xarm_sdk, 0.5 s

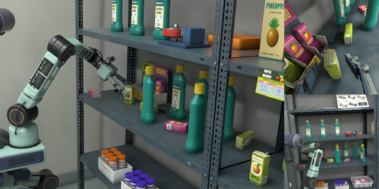R 560 -49 72, 47 -65 -60, -81 -58 -1, 76. Base. Camera -351 -1632 532, 52 82 -25, 85 -53 3
arm.set_servo_cartesian([559.8, -49.1, 72.2, -178.6, -53.3, -55.6])
arm.set_gripper_position(470)
base.move(0.0, 0.0, 0.0)

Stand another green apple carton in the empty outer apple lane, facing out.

arm.set_servo_cartesian([558.7, -53.2, 77.1, -175.1, -54.9, -38.5])
